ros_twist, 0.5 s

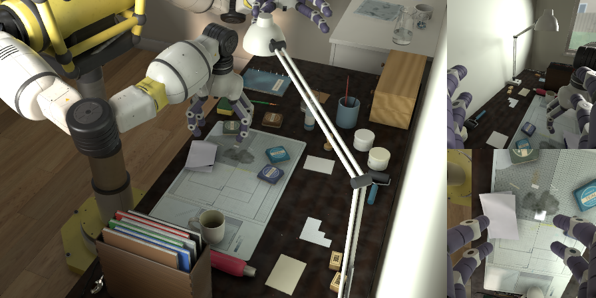R 578 77 891, -1 -1 -100, 90 43 -1, 120, tips 30 -73 235, 29 73 234, -29 73 234, -29 -73 235. L 663 350 1210, 61 -79 -7, -79 -61 3, 202, tips 29 117 235, 29 -117 234, -29 -117 234, -29 117 234. Camera 1443 -1003 1953, -48 60 -64, 79 61 -1

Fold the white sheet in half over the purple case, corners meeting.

right_twist: {linear: {x: -0.040, y: -0.020, z: -0.016}, angular: {x: 0.00, y: 0.00, z: 0.07}}
right_gripper: {position: 0.118}
right_thumb: {thumb_x: 0.000, thumb_y: 0.002, thumb_z: 0.000}
right_index: {index_x: 0.000, index_y: -0.001, index_z: 0.000}
right_middle: {middle_x: 0.000, middle_y: -0.003, middle_z: 0.000}
right_ring: {ring_x: 0.000, ring_y: 0.003, ring_z: 0.000}
left_twist: {linear: {x: 0.000, y: 0.000, z: 0.000}, angular: {x: 0.00, y: 0.00, z: 0.00}}
left_gripper: {position: 0.202}
left_thumb: {thumb_x: 0.000, thumb_y: 0.000, thumb_z: 0.000}
left_index: {index_x: 0.000, index_y: 0.000, index_z: 0.000}
left_middle: {middle_x: 0.000, middle_y: 0.000, middle_z: 0.000}
left_ring: {ring_x: 0.000, ring_y: 0.000, ring_z: 0.000}
